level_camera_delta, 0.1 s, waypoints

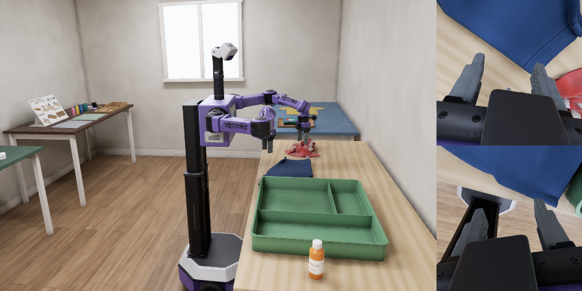R 262 647 1971, 0 100 -1, 29 -1 -96, 64. L 497 642 2104, 0 100 0, -29 0 96, 64. Base. Camera 831, -1 30 95, 100 4 0

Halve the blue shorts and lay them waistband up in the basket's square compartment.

R535495565500545500500 L525495425500545500500 B500500500
